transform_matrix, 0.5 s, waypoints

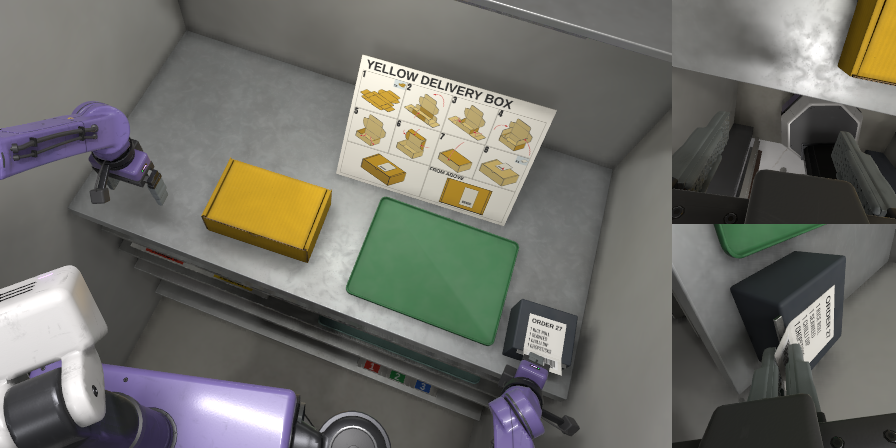R 294 -599 91, 62 -40 -68, 70 -13 71, 9. L 504 219 211, 0 0 -100, -20 -98 0, 94. Base. Camera 26 -209 1186, 42 3 -91, 13 -99 3
right matrix: 0.365 0.698 0.616 0.294 0.910 -0.127 -0.395 -0.599 -0.198 0.705 -0.681 0.091; gripper: 0.009
left matrix: 0.980 -0.197 0.000 0.504 -0.197 -0.980 -0.002 0.219 0.001 0.002 -1.000 0.211; gripper: 0.094
base: 0.000 0.000 0.000

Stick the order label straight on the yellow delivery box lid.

right matrix: 0.365 0.697 0.617 0.295 0.910 -0.126 -0.396 -0.599 -0.198 0.706 -0.680 0.092; gripper: 0.000
left matrix: 0.980 -0.201 -0.001 0.504 -0.201 -0.980 0.003 0.219 -0.002 -0.003 -1.000 0.211
